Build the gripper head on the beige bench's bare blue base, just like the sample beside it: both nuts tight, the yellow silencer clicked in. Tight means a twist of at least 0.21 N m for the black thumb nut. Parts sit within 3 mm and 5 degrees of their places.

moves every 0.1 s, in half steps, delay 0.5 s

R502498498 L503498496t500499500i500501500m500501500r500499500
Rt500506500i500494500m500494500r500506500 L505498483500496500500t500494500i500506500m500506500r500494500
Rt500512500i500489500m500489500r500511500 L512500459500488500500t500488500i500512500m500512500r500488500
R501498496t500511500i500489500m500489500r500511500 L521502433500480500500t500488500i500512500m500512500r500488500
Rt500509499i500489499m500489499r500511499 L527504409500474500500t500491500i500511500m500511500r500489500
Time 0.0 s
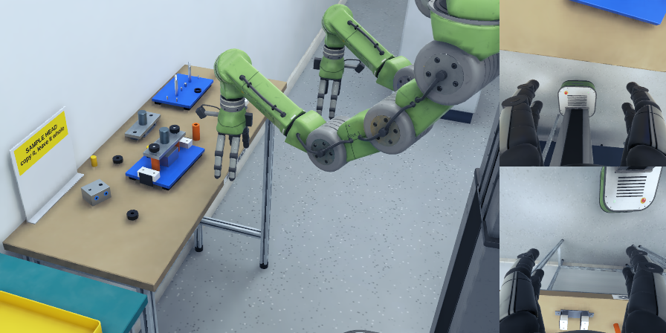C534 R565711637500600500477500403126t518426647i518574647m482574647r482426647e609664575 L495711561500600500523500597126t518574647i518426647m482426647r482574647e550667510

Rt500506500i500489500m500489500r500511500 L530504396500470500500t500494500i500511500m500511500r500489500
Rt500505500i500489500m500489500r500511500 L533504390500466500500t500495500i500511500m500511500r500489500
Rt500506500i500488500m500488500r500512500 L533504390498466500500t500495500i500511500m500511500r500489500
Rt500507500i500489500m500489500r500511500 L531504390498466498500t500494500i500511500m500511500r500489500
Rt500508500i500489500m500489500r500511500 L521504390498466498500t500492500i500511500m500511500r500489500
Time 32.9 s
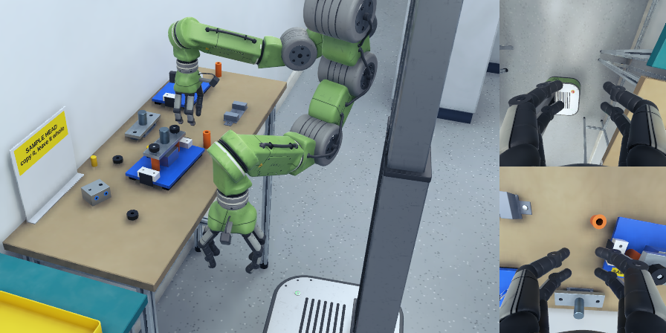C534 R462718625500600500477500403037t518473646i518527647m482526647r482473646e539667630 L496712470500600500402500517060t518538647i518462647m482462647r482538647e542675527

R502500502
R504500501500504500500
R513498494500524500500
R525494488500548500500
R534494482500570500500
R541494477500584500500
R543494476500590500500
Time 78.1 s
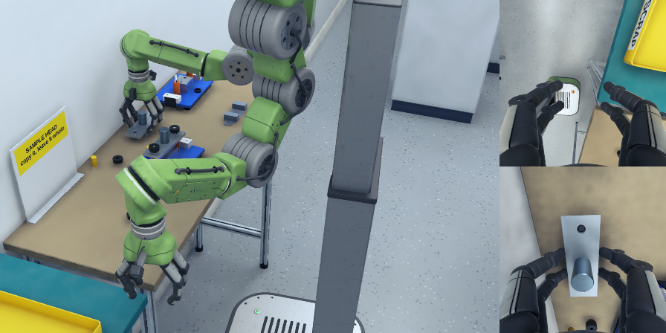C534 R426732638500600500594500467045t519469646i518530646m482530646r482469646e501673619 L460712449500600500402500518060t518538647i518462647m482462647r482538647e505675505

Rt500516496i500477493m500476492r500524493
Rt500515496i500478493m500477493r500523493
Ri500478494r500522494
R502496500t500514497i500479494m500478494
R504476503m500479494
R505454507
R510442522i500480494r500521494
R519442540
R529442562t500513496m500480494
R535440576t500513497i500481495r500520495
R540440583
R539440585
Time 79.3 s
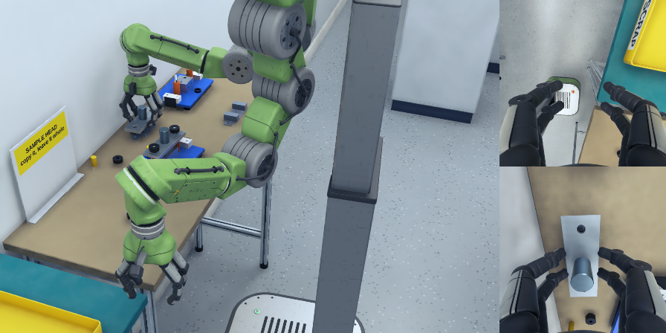C534 R426727638500600500594500467044t519469646i518529646m482530646r482469646e501672620 L459712449500600500402500518060t518538647i518462647m482462647r482538647e505675505

R541448587
R540456589
R542472593
R543488596
R545498596
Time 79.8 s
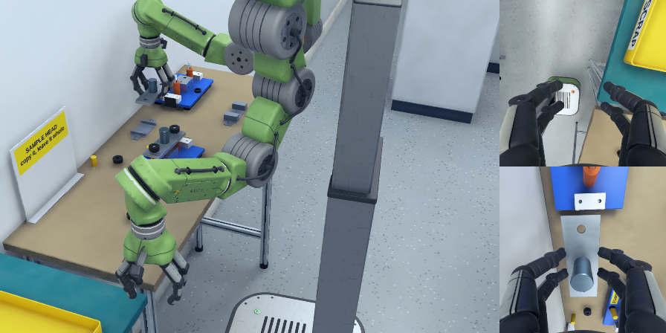C534 R434712656499600500594501467044t519469646i518529646m482530646r482469646e503668625 L460712449500600500402500518060t518538647i518462647m482462647r482538647e505675505

R542500591
R537502576
R528504556
R516512532
R510520514
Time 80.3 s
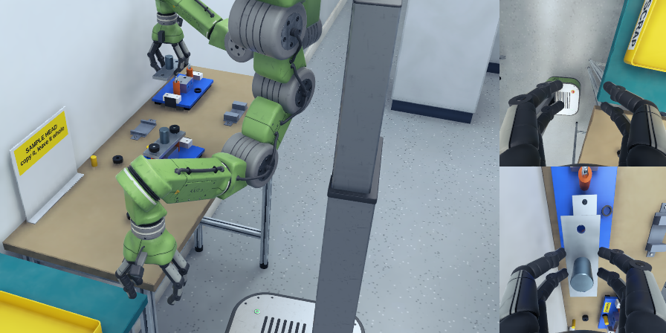C534 R445705680500600499594500467044t519469646i518529646m482530646r482469646e504664634 L460712449500600500402500518060t518538647i518462647m482462647r482538647e505675505

R504516503
hold
R500496498502500500500
hold
hold
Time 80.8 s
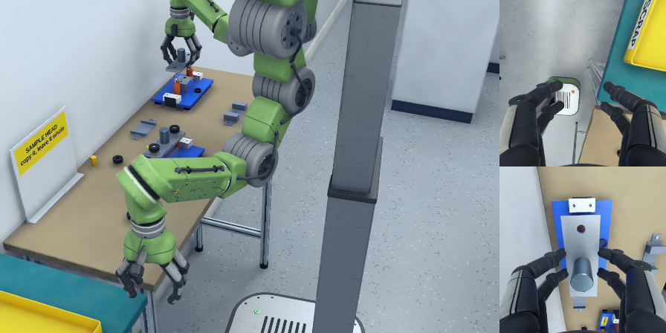C534 R452707695500600499594500467044t519469646i518529646m482530646r482469646e504663642 L460712449500600500402500518060t518538647i518462647m482462647r482538647e505675505

R502498498
hold
hold
hold
hold
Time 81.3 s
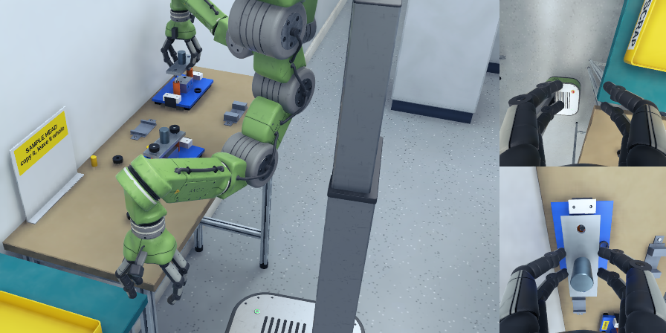C534 R452709695500600500594500467044t519469646i518529646m482530646r482469646e505665642 L460712449500600500402500518060t518538647i518462647m482462647r482538647e505675505

hold
R503496496
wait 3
R502504498
R502510498
R502514498
R502512498500502500500
R502516498
R502518498
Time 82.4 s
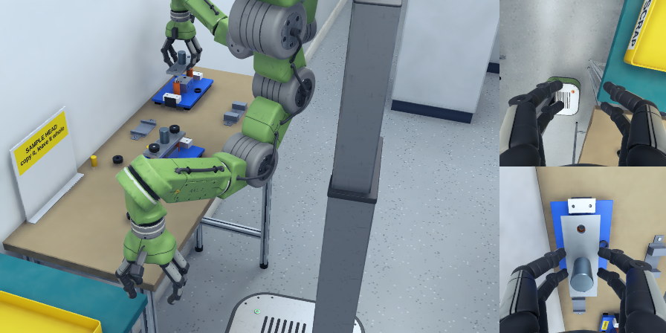C534 R452709695500600500594500467044t519469646i518529646m482530646r482469646e505665642 L460712449500600500402500518060t518538647i518462647m482462647r482538647e505675505

R502520498
R502522498
R502514500
hold
hold
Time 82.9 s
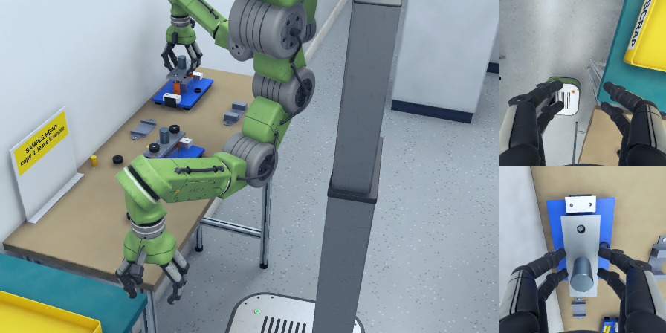C534 R452714695500600500594500466044t519469646i518529646m482530646r482469646e505666642 L460712449500600500402500518060t518538647i518462647m482462647r482538647e505675505

R502502498t500510498i500486497m500486497r500515497
Rt500503499i500495499m500495499r500505499
R502500498t500499500i500501500m500501500r500499500
Rt500499500i500501500m500501500r500499500
Rt500498500i500502500m500502500r500498500
Rt500498500i500502500m500502500r500498500
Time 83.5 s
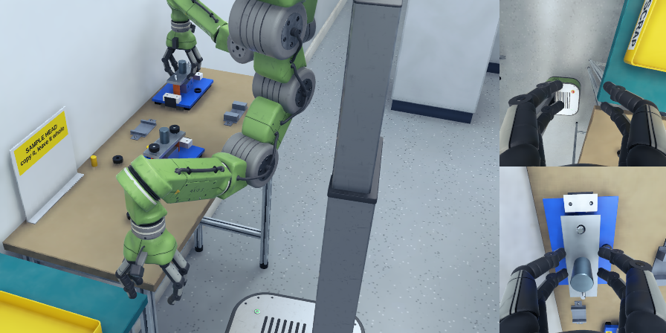C534 R452717695500600500594500466045t519469646i518530646m482530646r482469646e506668641 L460712449500600500402500518060t518538647i518462647m482462647r482538647e505675505

Rt500494500i500506500m500507500r500494500
Ri500507500
hold
hold
hold
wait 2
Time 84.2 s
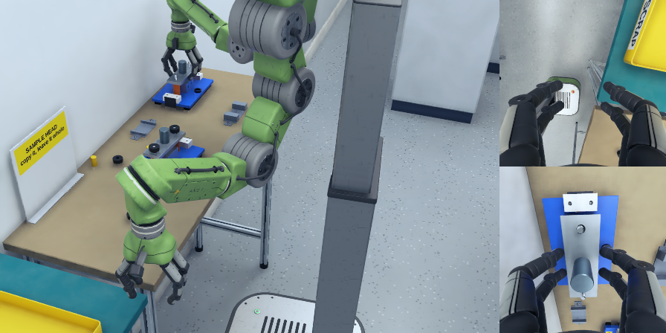C534 R452717695500600500594500466055t519463646i518535646m482535646r482464646e506668641 L460712449500600500402500518060t518538647i518462647m482462647r482538647e505675505

hold
R502494500
R502474500
R502450498
R501434496
R501432492t500503500i500497500m500497500r500503500
R500442476t500505500i500495500m500495500r500505500
R496456455500498500500
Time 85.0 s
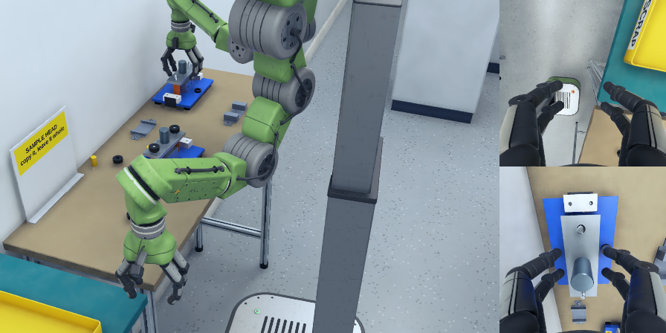C534 R452717695500600500594500466062t519461646i518539646m482538646r482461646e506668641 L460712449500600500402500518060t518538647i518462647m482462647r482538647e505675505

R493476428t500505500i500495500m500495500r500505500
R491488407498498500500t500505500i500496500m500495500r500505500
R489496394i500496500
R490498390498498500500t500503499i500495499m500495499r500505499
R490502388t500510498i500485497m500485497r500515497
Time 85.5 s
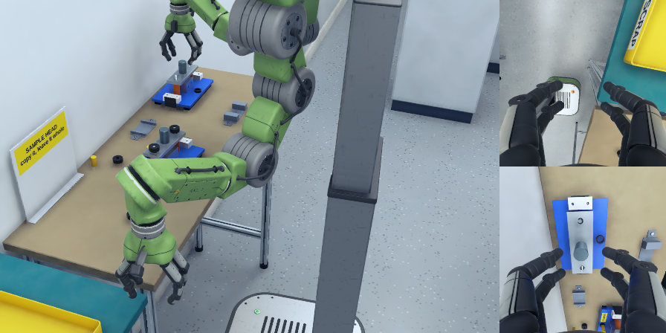C534 R452701691500600500594500466056t519464646i518536646m482536646r482464646e505662641 L460712449500600500402500518060t518538647i518462647m482462647r482538647e505675505

R490502388498496500500t500501500i500498500m500498500r500502500
R488502388t500506500i500492499m500491499r500509499
R488500390t500495502i500506502m500507502r500493502
R490500388498498500500
R490502388
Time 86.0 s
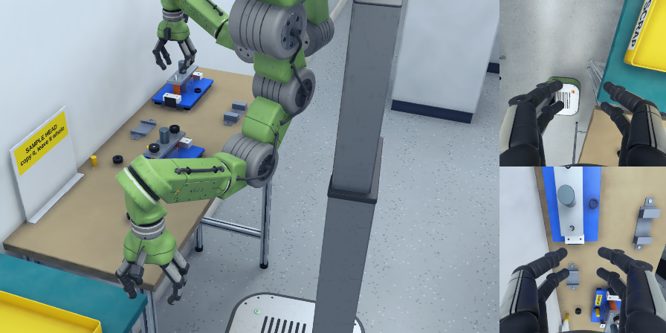C534 R449699667499600501595501468043t519470646i518530646m482529646r482471646e510661628 L460712449500600500402500518060t518538647i518462647m482462647r482538647e505675505

R490502388498498500500
R488500388498498500500
R490500388i500501500
R490500390496498499500
R490500390
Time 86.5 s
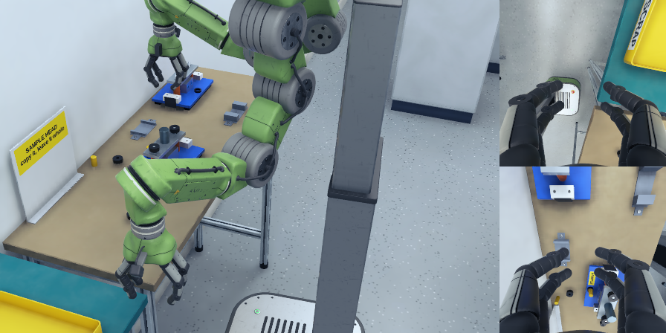C534 R446699638500600501595501470040t519471647i518527646m482527647r482472647e516661618 L460712449500600500402500518060t518538647i518462647m482462647r482538647e505675505

R490500390498496500500
R490500388
R490500390
R490500390498498502500
R490500390
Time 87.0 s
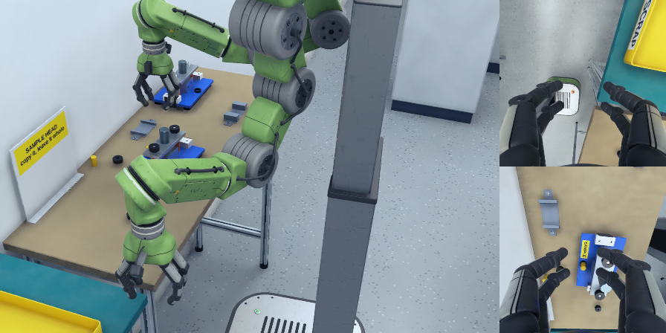C534 R442699610500600501596500471043t519470647i518529647m482529647r482471647e516658611 L460712449500600500402500518060t518538647i518462647m482462647r482538647e505675505

R490508390498498502500
R490516392
R491526395498498500500
R491532397498496502500e470490454 Le500502500
R490538399
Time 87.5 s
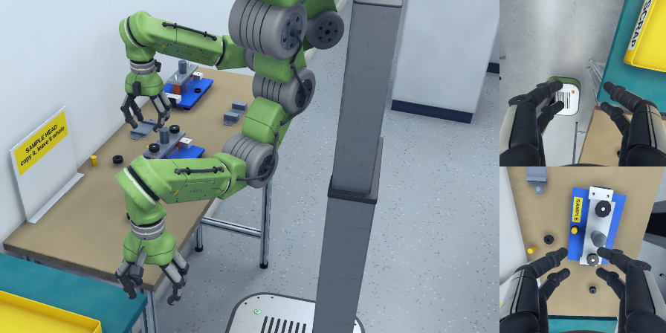C534 R439699581500600501596500473043t519470647i518529647m482529647r482471647e511656604 L459712449500600500402500518060t518538647i518462647m482462647r482538647e505675505

R492544401498498502500
R491552405
R492558411498498502500
R492558421
R494554434497498504500
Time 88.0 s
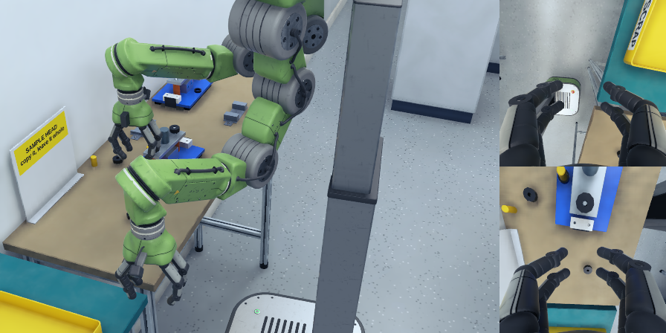C534 R436705553501600501597500475043t519470647i518529647m482529647r482471647e502654592 L459712449500600500402500518060t518538647i518462647m482462647r482538647e505675505

R496544458
R498536477
R499522494
hold
hold
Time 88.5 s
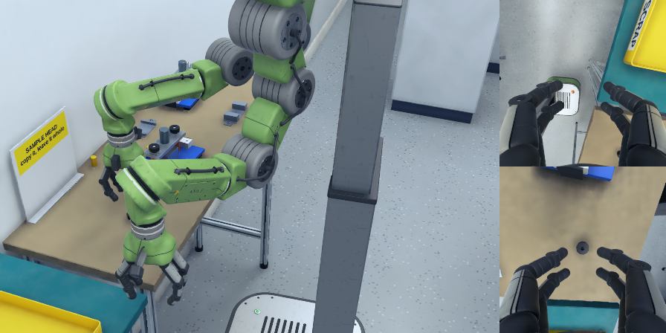C534 R433719530501600501597499477043t519470647i518529647m482529647r482471647e494653578 L459712449500600500402500518060t518538647i518462647m482462647r482538647e505675505

hold
hold
hold
hold
R503500505
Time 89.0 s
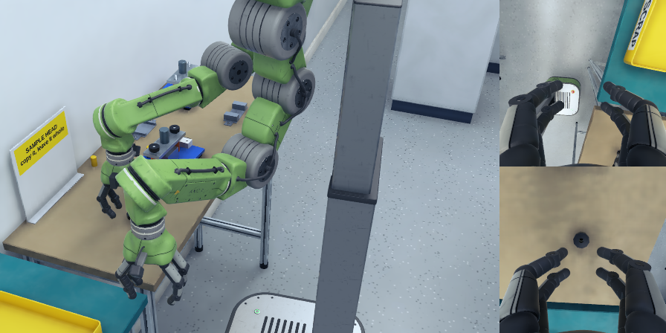C534 R433726525500600500597500477043t519470647i518529647m482529647r482471647e492653574 L460712449500600500402500518060t518538647i518462647m482462647r482538647e505675506

hold
hold
hold
hold
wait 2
R504512511
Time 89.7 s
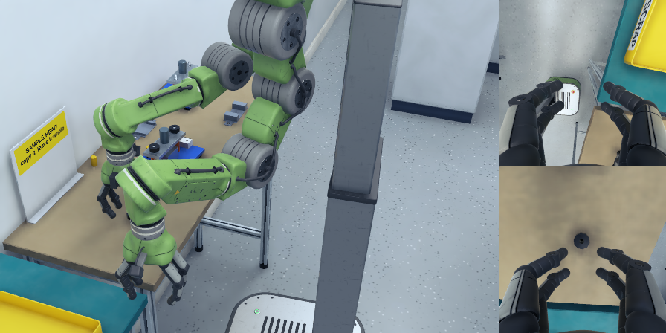C534 R433726525500600500597500477043t519470647i518529647m482529647r482471647e492654574 L460712449500600500402500518060t518538647i518462647m482462647r482538647e505675505

R505528517
R505538515
R503534507
R504520503
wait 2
Rt500504500i500497500m500497500r500503500
R502498502t500510500i500492500m500491500r500509500
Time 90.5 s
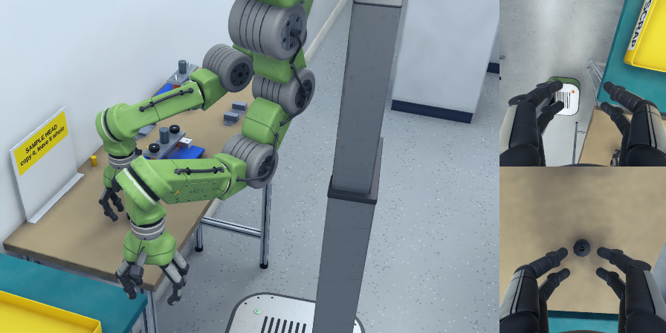C534 R433731528500600500597500477043t519470647i518529647m482529647r482471647e492656576 L460712449500600500402500518060t518538647i518462647m482462647r482538647e505675506

Rt500512500i500488500m500488500r500512500
Rt500504499i500495499m500495499r500505499
R502500500t500508497i500488497m500488496r500512496
Rt500513494i500482493m500483493r500517493
Rt500515495i500480493m500481493r500519493
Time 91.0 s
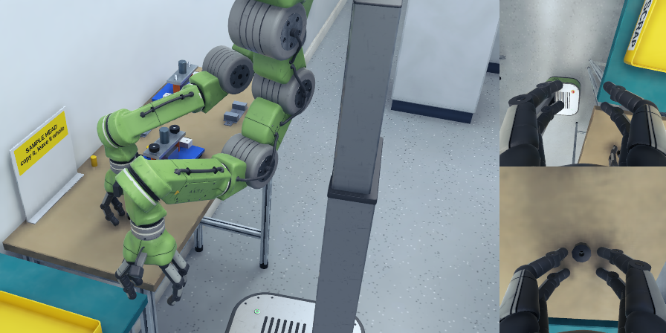C534 R433734528500600500597500477042t519471647i518529647m482529647r482471647e492657576 L460712449500600500402500518060t518538647i518462647m482462647r482538647e505675505

Rm500488495r500512495
Rm500494498r500506498
hold
Ri500482494m500496499r500504499
Rt500512496i500483494m500497499r500503499
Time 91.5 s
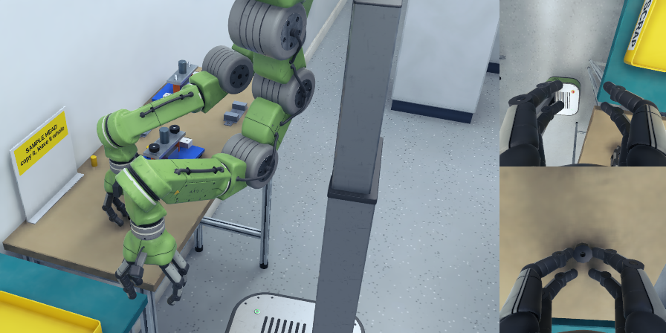C534 R433734528500600500597500477022t519481646i518520646m482513644r482487644e492657576 L459712449500600500402500518060t518538647i518462647m482462647r482538647e505675505

Rt500511496i500484494m500498499r500502499
R504494503t500510497i500485495m500499500r500501500
R503474505t500509497i500486496m500500501r500500501
R502450509i500487496
R503436529t500508497i500488496m500501500r500499500
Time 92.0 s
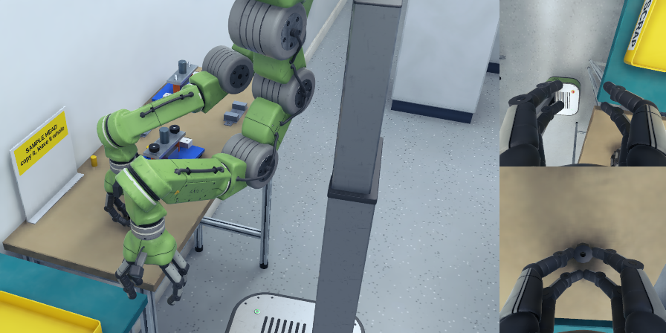C534 R433734528500600500597500477022t519482646i518520646m482506642r482494642e492657576 L460712449500600500402500518060t518538647i518462647m482462647r482538647e505675505

R509434552500498498500t500507497i500490496m500502500r500498500
R510432575t500506498i500491498m500503501r500496501
R510430587500496498500i500492498m500504501
R511434596t500508497i500489497m500499500r500501500
R510440600502496498500i500487496m500498499
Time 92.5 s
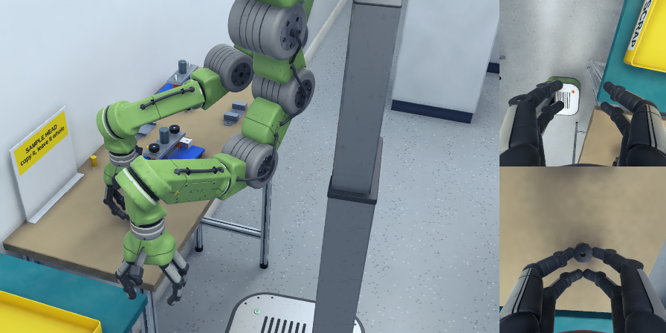C534 R433727529499600500597500477022t519482647i518520646m482507643r482493643e493656577 L459712449500600500402500518060t518538647i518462647m482462647r482538647e505675505

R512446602502496498500t500510497i500486496m500495499r500505499
R511452604502496498500m500497499r500503499
R512460610502496498500
R511470614502496498500t499508497i500488496m500501500r500499500
R513482614500496498500t499506498i500490497m500503501r500497501
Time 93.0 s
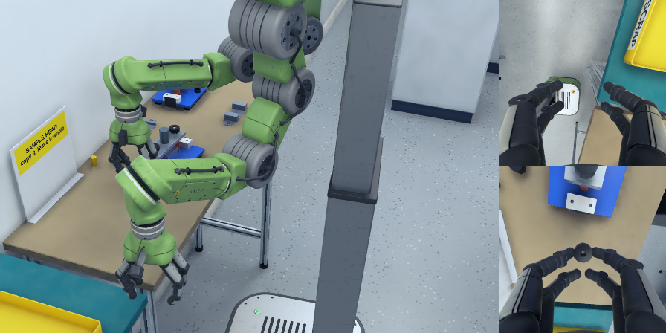C534 R435710549499600499598500479022t519482646i518520647m482510644r482490644e500655588 L460712449500600500402500518060t518538647i518462647m482462647r482538647e505675505

R513492616500496498500t500505499i500492498m500505502r500495502
R512500618502496498500t500504499i500493498m500505502r500495502
R512502618502496498500
R513502616502496498500i500494498m500503501r500497501e515518527
R513502616502496500500
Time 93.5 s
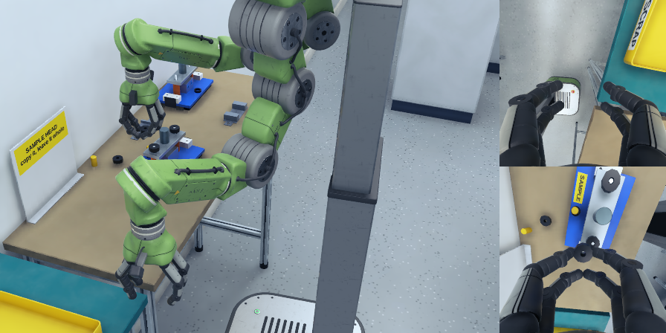C534 R438700576499600499598501483022t518482647i518520647m482508643r482492643e508654601 L460712449500600500402500518060t518538647i518462647m482462647r482538647e505675505

R513504616502496500500
R513504616502496500500
R513506616i500493498m500499500r500501500
R513506616502496500500t500505498r500501499
R513504616502496500500
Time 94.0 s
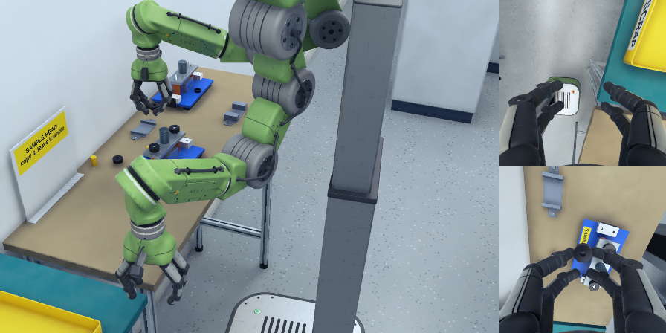C534 R440699606500600499599500486023t518481647i518520647m482513645r482487645e514656609 L460712449500600500402500518060t518538647i518462647m482462647r482538647e505675505

R513504616502496500500
R513506614502496500500i500492497m500499499r500501500
R513506614502496500500t500507498i500490497m500497499r500503500
R513504614502496500500i500489496m500496498r500503499
R512504610t500508498r500503499
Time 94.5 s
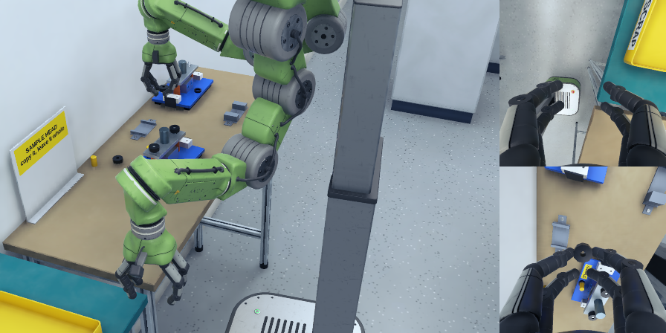C534 R443701636500600499599500490023t518481647i518520647m482513645r482487645e515659616 L460712449500600500402500518060t518538647i518462647m482462647r482538647e505675505

R509504591502498500500t500507498m500499500
R507508571502498500500i499491497m500501500r500499500
R506520542t500506498i499492498m500502501r500498501
R505528517t500505498i499493498m500503501r500497501
R504522503i499494498m500503501r500497501
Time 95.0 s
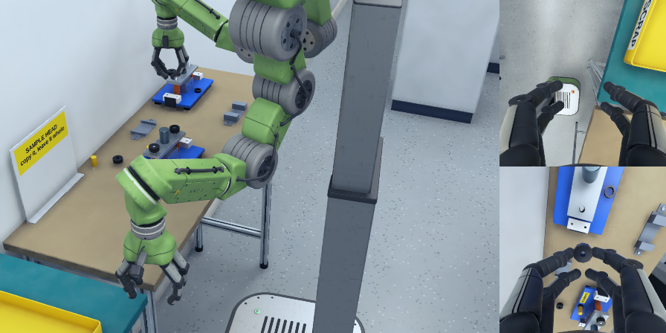C534 R446702665500600499600500493022t518481647i518520646m482510644r482490644e510660626 L460712449500600500402500518060t518538647i518462647m482462647r482538647e505675505

hold
Ri499493498
Rt500506498i499490497m500498499r500502499
Rt500508498i499488497m500496499r500504499
Rt500508497i499488496m500495498r500505498
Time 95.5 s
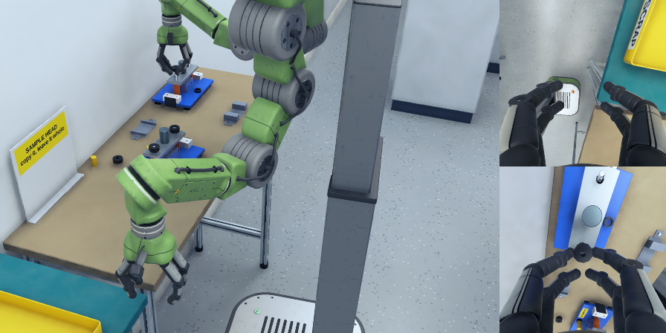C534 R447707678500600499600500494023t518481647i518520647m482511644r482488645e507662633 L460712449500600500402500518060t518538647i518462647m482462647r482538647e505675505

R500498498i499488496m500497499
Rt500507498i499490497m500499500r500501500
Rt500506498i499491497m500502501r500498501
Ri499491497m500503501r500497501
Rt500505498i499493498m500503501r500497501
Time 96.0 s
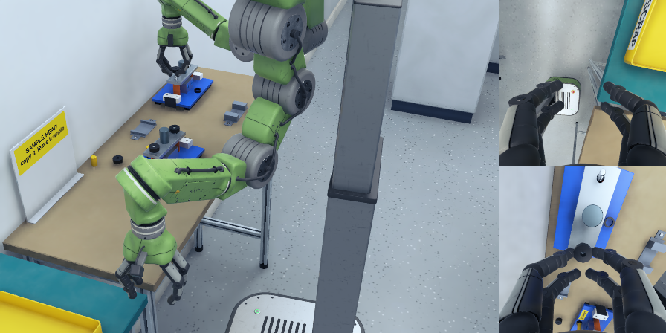C534 R447708678500600500600500494022t518481647i518520647m482510644r482489644e507663633 L460712449500600500402500518060t518538647i518462647m482462647r482538647e505675505

Ri499493498m500503501r500497501
Ri499493498
Rt500506498i499492497m500500501r500499500
Rt500507498i499490497m500498499r500502499
Rt500508498i499489497m500496499r500503499
Ri499489497
Ri499489497
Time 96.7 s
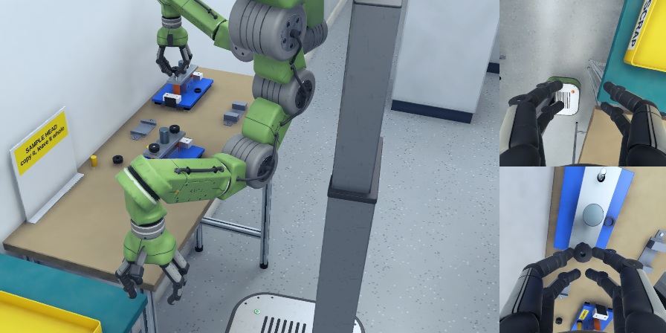C534 R447708678500600500600500494023t518481647i518520647m482512645r482488645e507662633 L460712449500600500402500518060t518538647i518462647m482462647r482538647e505675505

Rt500506498i498491497m500501500r500499500
R502504500t500504498i498493498m500505501r500496501
R500510502t500503499i499495499m500506502r500495502
R500514502i499496499
R502512500t500506498i499493498m500499500r500501500
R502512500t500507498i499491497m500497499r500503499
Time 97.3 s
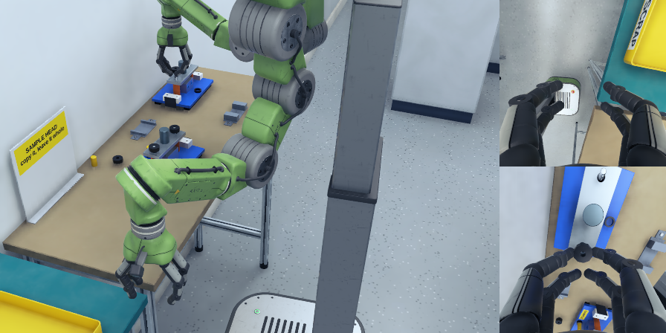C534 R447707678500600500600500494022t518482647i518520647m482509644r482490644e507662633 L460712449500600500402500518060t518538647i518462647m482462647r482538647e505675505

R502516500t500508498i499490497m500496499r500504499
R502514500t500507498i499490497m500498499r500502499
Rt500506498i499491497
Rt500505499i499493498m500502501r500498501
Rt500504499i498494498m500503501r500497501
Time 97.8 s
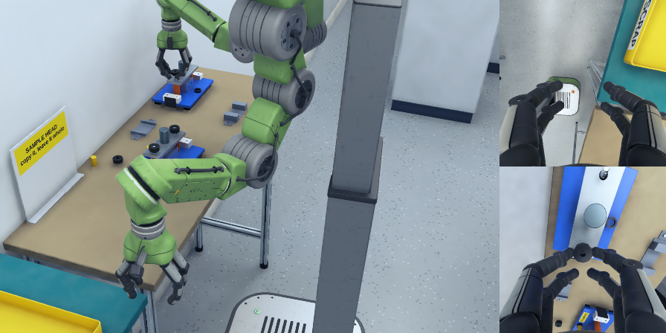C534 R447710678500600500600500494023t518481647i518520647m482514646r482486645e507664633 L460712449500600500402500518060t518538647i518462647m482462647r482538647e505675505

Ri499494499m500504501r500496501
R500502500500520500500t500503499i499495499r500497501
R496502501500554500500i499495499m500503501
R491500502500582500500i499494498m500501500
R491500504500594500500t500505498i499492498m500498499r500502499
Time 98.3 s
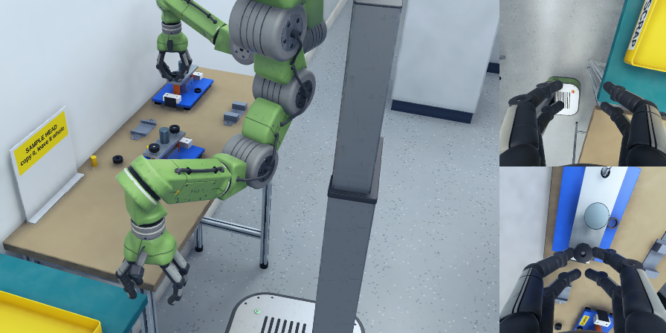C534 R447712678500600500600500494022t518482647i518520647m482511644r482489644e507665633 L460712449500600500402500518060t518538647i518462647m482462647r482538647e505675505

R491502506500596500500t500506498i499492498
R492502509498594502500t500507498i499492498m500497499r500503499
R494500511500594502500t500508498i499490497m500496499r500504499
R496500511500594500500i499489497m500496499r500504499e492490509
R498500510500574500500t500504499i499494499m500499500r500501500
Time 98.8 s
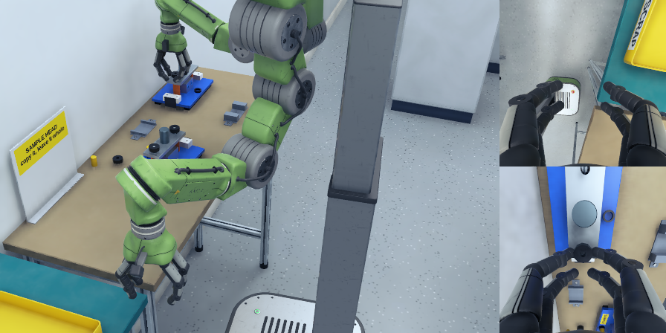C534 R445712678500600501593500463023t518481647i518521647m482515646r482485646e506663633 L460712449500600500402500518060t518538647i518462647m482462647r482538647e505675505

R501500504500538500500t500500499i500501500m500502501r500498501
R503500496500486500500t500499500m500504501r500496501
R506500489500430500500t500498500i500502500m500504501r500496501
R509498485500392500500t500498500i500502500m500504500r500496500
R513496484500380500500t500497500i500503500m500504500r500496500
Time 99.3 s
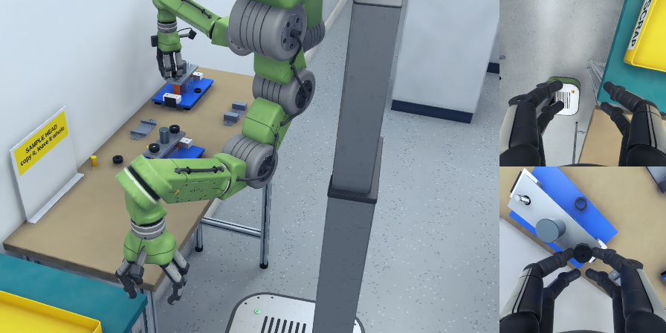C534 R443712681500600500533500406022t518481647i518520647m482511644r482489644e504659635 L460712449500600500402500518060t518538647i518462647m482462647r482538647e505675505

R517498487498378500500t500503499i500498499m500502501r500498501
R520498492498378500500t500508497i500491497m500495499r500506499
R515500497500404500500t500513496i500483495m500487496r500514496
R509500498500450500500t500516494i500480492m500481492r500519492
R500498500500512500500i500481493m500486494r500514494
